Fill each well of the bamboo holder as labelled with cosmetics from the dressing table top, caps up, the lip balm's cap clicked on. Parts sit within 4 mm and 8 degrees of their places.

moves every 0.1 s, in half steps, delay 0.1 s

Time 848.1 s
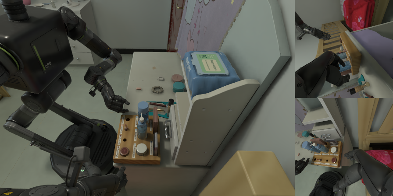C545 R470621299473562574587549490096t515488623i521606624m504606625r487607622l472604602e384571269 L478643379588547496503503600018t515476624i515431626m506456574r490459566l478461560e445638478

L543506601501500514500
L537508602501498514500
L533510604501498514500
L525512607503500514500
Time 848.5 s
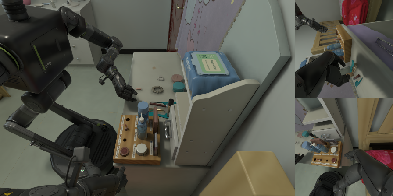C545 R470622299473562574587549490096t515488623i521606624m504606625r487607622l472604602e384571269 L487645402582557497502501600018t515476624i515431626m506456574r490459566l478461560e444624505

L517514607503500512500
L507516606501500512500
L496518594501500508500
L491516577500500506500
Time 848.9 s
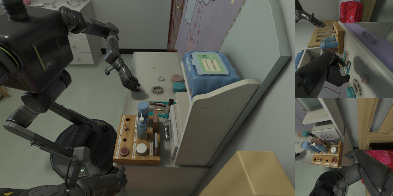C545 R470622299473562574587549490096t515488623i521606624m504606625r487607622l472604602e384571269 L489649421578563497503501600018t515476624i515431626m506456574r490459566l478461560e438612520

L489520553
L494516528
L497510512
hold
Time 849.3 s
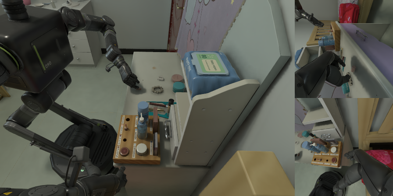C545 R470621299473562574587549490096t515488623i521606624m504606625r487607622l472604602e384571269 L487652430577564497503501600018t515476624i515431626m506456574r490459566l478461560e431604528

hold
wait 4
L502500500
hold
hold
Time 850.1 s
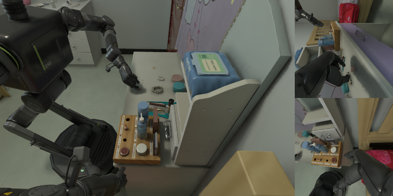C545 R470621299473562574587549490096t515488623i521606624m504606625r487607622l472604602e384571269 L487652430577564498503500600018t515476624i515431626m506456574r490459566l478461560e431604528

hold
L500510500
L500520500500502500500
L498524502
L498522502t500498500i500503500e502504498
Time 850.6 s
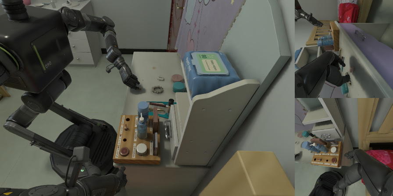C545 R470621299473562574587549490096t515488623i521606624m504606625r487607622l472604602e384571269 L487655430577564497503500600018t515476624i515431626m506456574r490459566l478461560e430605528

L500520502t500495500i500505500
L500516500i500506500
L500510502t500496500i500506500
Lt500496500i500506500
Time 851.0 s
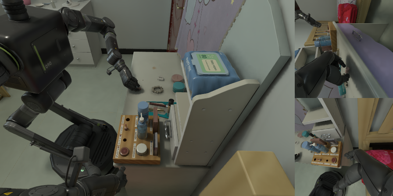C545 R470621299473562574587549490096t515488623i521606624m504606625r487607622l472604602e384571269 L487659430577564497503500600012t515472624i515435626m506456574r490459566l478461560e431606527

Li501506500
Lt500497500i501506500
Lt500496500i501506500
Lt500501500i500502499
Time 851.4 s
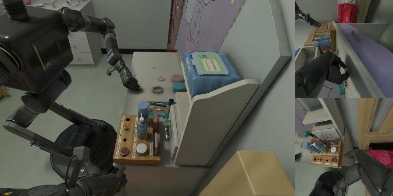C545 R470621299473562574587549490096t515488623i521606624m504606625r487607622l472604602e384571269 L487659430577564497503500600005t515469624i516441626m506456574r490459566l478461560e431606527

Lt500496499i500505498m500500499r500500499l501500499
Lm500500497r500500497l501499498
Lt501494499i501505499l501500497
L500492498500498502500m500500497r500500497
